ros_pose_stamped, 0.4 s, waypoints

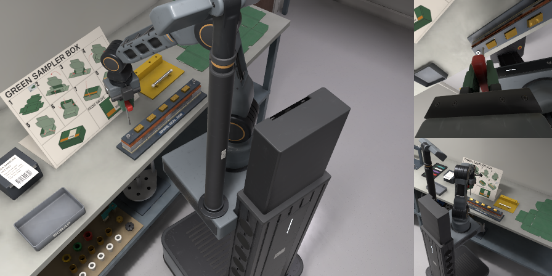R 346 216 200, -1 0 -100, -7 -100 0, 17. Base. Camera -544 569 1168, 50 -38 -77, -59 -81 2
pose: {position: {x: 0.3458, y: 0.2162, z: 0.2001}, orientation: {x: 0.999, y: -0.036, z: -0.006, w: 0.002}}
gripper: {position: 0.0172}
base: {forward: 0.0000, left: 0.0000, turn_left: 0.000}

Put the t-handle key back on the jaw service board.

pose: {position: {x: 0.4756, y: 0.1162, z: 0.1983}, orientation: {x: 0.997, y: -0.077, z: -0.006, w: 0.001}}
gripper: {position: 0.0009}
